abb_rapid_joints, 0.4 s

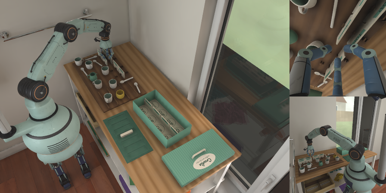R joints 61 54 60 8 65 24, 302 -564 113, -1 4 -100, 3 -100 -4, 32, tips 0 -24 147, 21 12 146, -21 12 147. Torso joints 281. Base. Camera -1138 -50 1274, 58 -34 -73, -51 -86 0
MoveAbsJ [60.8,54.5,59.8,7.9,64.7,24.0], vmax, fine, tool0;
g_MoveTo 32.1;
Set_thumb [0.0,-24.2,146.5];
Set_index [21.0,12.0,146.3];
Set_middle [-20.5,11.9,146.6];
Set_torso [281.1];
Set_base [0.0,0.0,0.0];

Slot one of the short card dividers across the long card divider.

MoveAbsJ [56.6,59.2,50.1,7.8,68.7,28.8], vmax, fine, tool0;
Set_thumb [0.0,-24.8,146.6];
Set_index [20.7,12.6,146.4];
Set_middle [-20.1,12.6,146.3];
